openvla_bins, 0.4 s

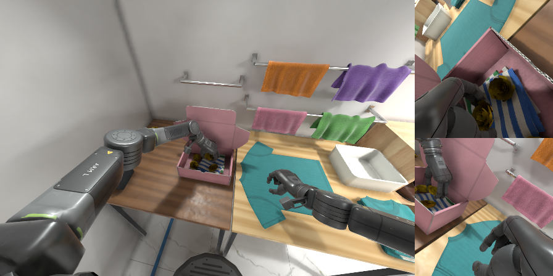R 252 190 574, -19 53 83, -6 -85 53, 8, tips 15 30 124, 15 64 125, 7 44 74, -10 40 66, -22 39 59. L 7 110 795, -6 62 79, -97 -20 9, 35, tips 15 -23 125, 24 -72 125, 6 -73 125, -10 -41 65, -21 -39 59. Base. Head 8 42. Camera 1434, 0 -73 -68

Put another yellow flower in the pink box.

128 128 128 128 128 128 23 128 128 128 128 128 128 128 128 128 128 128 128 128 128 128 128 128 128 128 128 128 105 128 132 128 128 126 128 128 125 128 128 128 128 128 128 128 128 128 128 128 128
